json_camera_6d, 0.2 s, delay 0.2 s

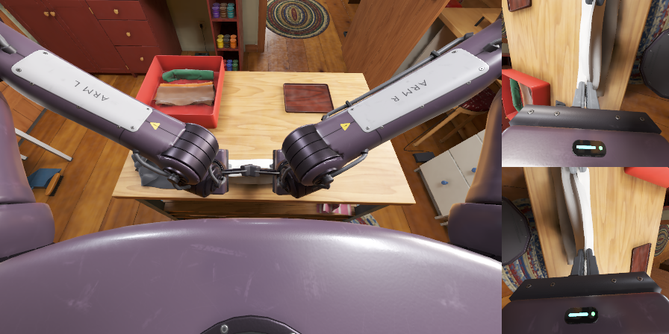R 69 5 551, -14 -7 99, 0 -100 -7, 4. L -71 4 552, 14 -7 99, 0 100 7, 3. Base. Head 0 63. Camera 604, 0 -46 -89
{"right": {"position": [0.069, 0.005, 0.551], "rotation": [-0.989, 0.009, -0.145, 0.001, -0.998, -0.070], "gripper": 0.004}, "left": {"position": [-0.071, 0.004, 0.552], "rotation": [0.990, 0.006, -0.143, 0.004, 0.998, 0.068], "gripper": 0.003}, "base": [0.000, 0.000, 0.000], "head": [-0.001, 1.100]}

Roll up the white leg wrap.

{"right": {"position": [0.070, 0.042, 0.570], "rotation": [-0.991, 0.009, -0.135, 0.006, -0.994, -0.106], "gripper": 0.004}, "left": {"position": [-0.071, 0.041, 0.571], "rotation": [0.991, 0.013, -0.136, 0.001, 0.995, 0.103], "gripper": 0.004}, "base": [0.000, 0.000, 0.000], "head": [0.000, 1.099]}
